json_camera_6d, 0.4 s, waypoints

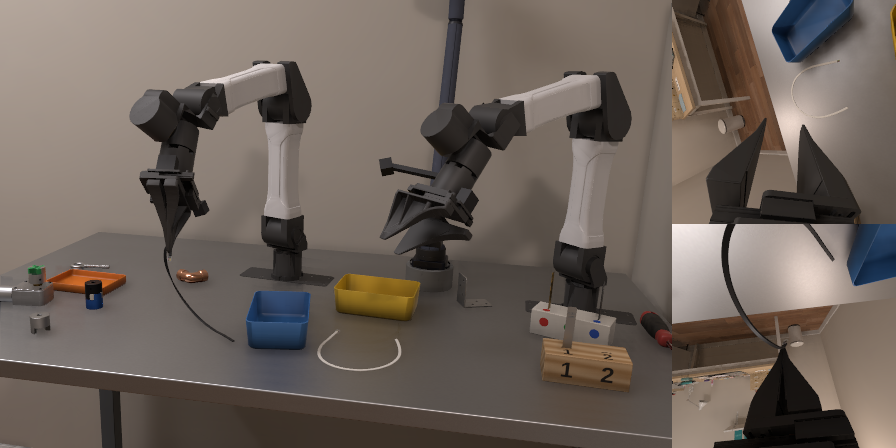R -266 34 1028, -4 89 -45, 100 4 -2, 0. L 90 26 1013, -53 82 -22, 53 52 67, 44. Camera 434, 3 -97 -23
{"right": {"position": [-0.266, 0.034, 1.028], "rotation": [-0.001, 0.453, 0.891, 0.999, 0.039, -0.019], "gripper": 0.000}, "left": {"position": [0.090, 0.026, 1.013], "rotation": [-0.660, -0.240, 0.712, 0.531, 0.522, 0.668], "gripper": 0.044}}

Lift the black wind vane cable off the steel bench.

{"right": {"position": [-0.211, -0.027, 1.028], "rotation": [-0.058, 0.476, 0.878, 0.998, 0.023, 0.054], "gripper": 0.000}, "left": {"position": [0.016, 0.027, 1.028], "rotation": [-0.486, -0.118, 0.866, 0.664, 0.594, 0.454], "gripper": 0.041}}
